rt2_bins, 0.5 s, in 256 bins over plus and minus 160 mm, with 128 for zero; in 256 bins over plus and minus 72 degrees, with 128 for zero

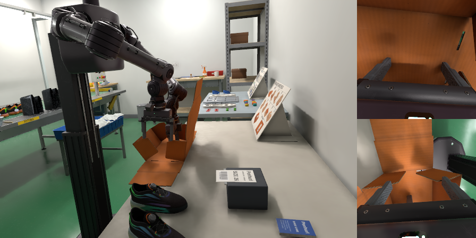R 350 -126 919, -9 -1 -100, -100 -2 9, 110. L 375 48 815, 4 0 -100, -2 100 0, 110. Base. Camera 675 -1042 1224, -24 94 -23, 97 23 -7

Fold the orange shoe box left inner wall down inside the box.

0 142 133 125 128 118 128 43 128 128 128 128 128 128 0 128 128 128
